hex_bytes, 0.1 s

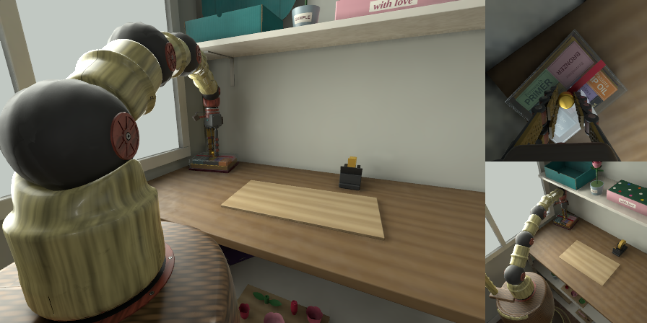R -141 252 1087, 0 100 -1, 52 -1 -85, 28. Base. Camera 330, -1 27 96, 100 2 0

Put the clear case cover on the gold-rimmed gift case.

800800800800800800A7F800800800
